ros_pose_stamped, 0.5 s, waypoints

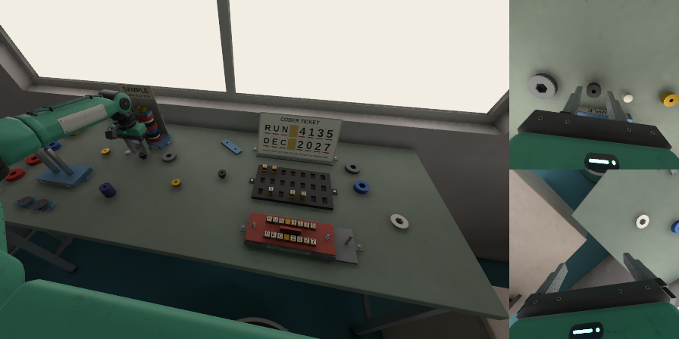R 428 -548 231, -1 -1 -100, 58 81 -1, 110. L 662 567 38, 0 0 -100, 1 100 0, 45. Base. Camera 134 13 563, 69 12 -72, 17 -99 0
right_pose: {position: {x: 0.4284, y: -0.5478, z: 0.2313}, orientation: {x: -0.307, y: -0.952, z: 0.004, w: 0.002}}
right_gripper: {position: 0.1100}
left_pose: {position: {x: 0.6621, y: 0.5667, z: 0.0385}, orientation: {x: 0.005, y: 1.000, z: 0.001, w: 0.002}}
left_gripper: {position: 0.0454}
base: {forward: 0.0000, left: 0.0000, turn_left: 0.000}

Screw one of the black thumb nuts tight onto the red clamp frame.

right_pose: {position: {x: 0.4284, y: -0.5478, z: 0.2309}, orientation: {x: -0.306, y: -0.952, z: 0.003, w: 0.002}}
left_pose: {position: {x: 0.6601, y: 0.5664, z: 0.0245}, orientation: {x: 0.005, y: 1.000, z: 0.005, w: 0.002}}
left_gripper: {position: 0.0244}
base: {forward: 0.0007, left: -0.0005, turn_left: 0.000}
